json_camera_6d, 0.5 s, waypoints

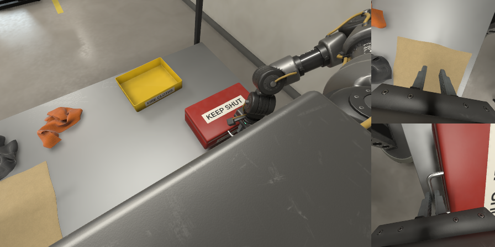R 242 36 730, 0 48 88, -51 -75 41, 10. L -591 247 512, 11 41 90, 51 75 -41, 31. Base. Head -31 61. Camera 741, 0 -48 -87
{"right": {"position": [0.242, 0.036, 0.730], "rotation": [-0.859, 0.448, -0.246, -0.511, -0.754, 0.413], "gripper": 0.010}, "left": {"position": [-0.591, 0.247, 0.512], "rotation": [0.850, -0.512, 0.126, 0.514, 0.754, -0.409], "gripper": 0.031}, "base": [0.000, 0.000, 0.000], "head": [-0.543, 1.065]}

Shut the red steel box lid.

{"right": {"position": [0.242, 0.037, 0.733], "rotation": [-0.864, 0.441, -0.243, -0.504, -0.758, 0.415], "gripper": 0.020}, "left": {"position": [-0.591, 0.247, 0.512], "rotation": [0.850, -0.512, 0.125, 0.514, 0.754, -0.410], "gripper": 0.031}, "base": [0.000, 0.000, 0.000], "head": [-0.543, 1.065]}
